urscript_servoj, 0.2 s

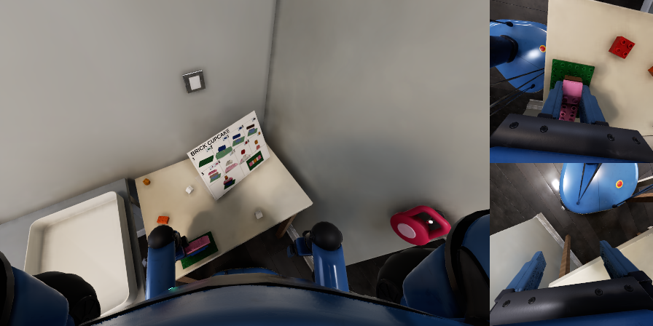R joints 4 -35 142 0 -107 -4, 215 -224 169, 0 0 -100, 0 100 0, 94. L joints 8 -28 123 0 -95 -74, 260 240 84, 0 0 -100, 92 40 0, 31. Torso joints 729. Base. Camera 102 -4 904, 58 -3 -82, -6 -100 0
servoj([0.0649, -0.6144, 2.4812, -0.0001, -1.8672, -0.0647]) # right
rq_move(0) # right
servoj([0.1382, -0.4927, 2.1534, 0.0004, -1.6584, -1.2954]) # left
rq_move(172) # left
set_torso([0.729])
set_base([0.000, 0.000, 0.0000])

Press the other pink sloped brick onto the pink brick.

servoj([0.0603, -0.6105, 2.4795, -0.0007, -1.8704, -0.0604]) # right
servoj([0.1396, -0.4893, 2.1345, 0.0004, -1.6438, -1.2961]) # left
rq_move(254) # left
set_base([0.000, 0.000, -0.0001])
